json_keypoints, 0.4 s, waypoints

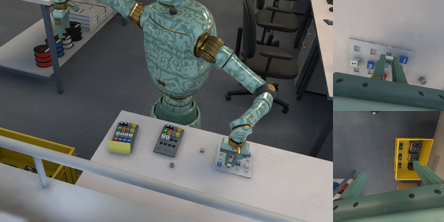R 442 -438 1054, 0 0 -100, 76 65 0, 110. L 323 572 784, 2 0 -100, 45 -89 1, 17. Base. Camera 1208 927 1817, -59 -49 -65, -68 73 7
{"right": {"points": [442.4, -438.0, 1174.2, 392.8, -479.8, 1054.1, 492.1, -396.0, 1054.3]}, "left": {"points": [320.9, 572.2, 904.3, 331.6, 555.3, 784.6, 314.9, 588.2, 784.1]}, "base": [0.0, 0.0, 0.000]}

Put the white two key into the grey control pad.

{"right": {"points": [442.4, -438.0, 1174.2, 392.9, -479.9, 1054.1, 492.2, -396.0, 1054.3]}, "left": {"points": [333.8, 518.6, 926.7, 341.9, 510.1, 806.8, 328.2, 524.7, 806.5]}, "base": [-0.1, 0.1, 0.000]}
